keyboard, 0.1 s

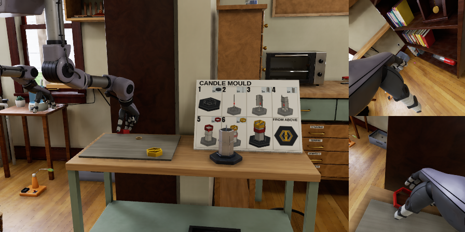R -248 416 1473, -23 96 -15, 33 22 92, 75, tips 16 2 127, 25 93 126, 5 92 125, -11 40 66, -27 38 59. L -676 348 1630, 0 100 0, -48 0 -88, 96, tips 15 12 123, 26 -105 124, 5 -106 125, -16 -106 122, -40 -102 103. Base. Camera 443, 0 24 97, 100 2 0

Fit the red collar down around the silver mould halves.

R> f2 z2 thumb 0 -2 1 index 0 -2 0 middle 0 -2 0
